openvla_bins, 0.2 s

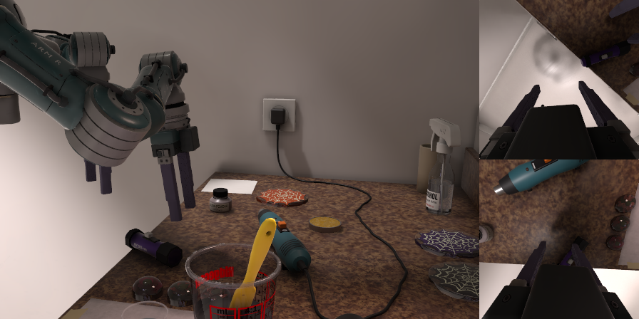R -95 80 847, 12 97 22, -26 25 -93, 53. L -252 37 897, 0 97 24, 53 20 -83, 80. Camera 359, 0 -97 -24

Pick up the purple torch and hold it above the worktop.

120 136 108 133 171 150 168 128 128 128 128 128 128 255
